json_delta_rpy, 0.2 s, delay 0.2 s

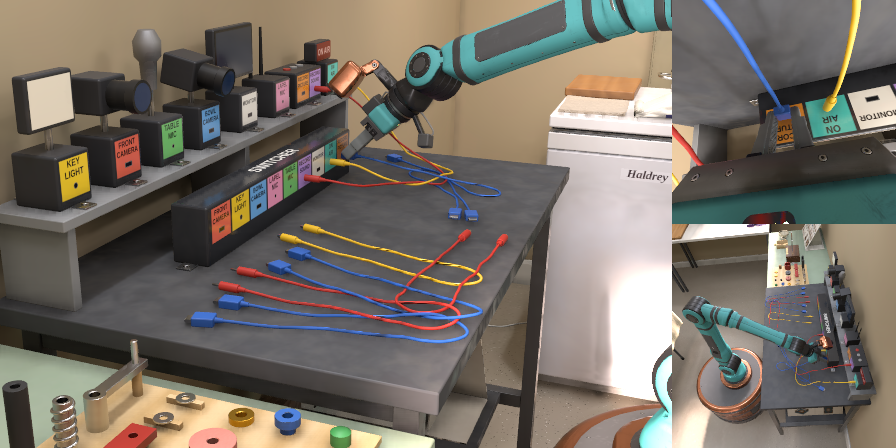R 724 -183 57, 71 -3 -71, 4 100 -1, 20. Camera 211 1380 463, 31 -89 -32, -94 -33 1

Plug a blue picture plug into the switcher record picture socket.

{"arm": {"position": {"x": 0.0, "y": -0.1, "z": 0.0}, "grip": 0.32}}
